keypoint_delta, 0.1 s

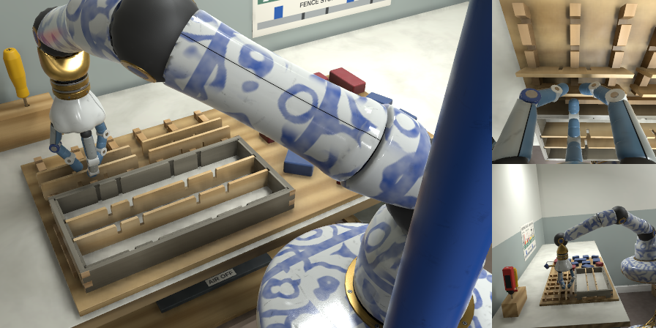R -284 567 748, -1 100 0, 100 1 1, 21, tips 0 -19 146, 16 9 146, -16 9 147. Base. Camera 1427, 0 60 80, 100 0 0

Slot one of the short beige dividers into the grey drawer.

R501508500507501501492501500t500505500i496498500m504498500 B500500500
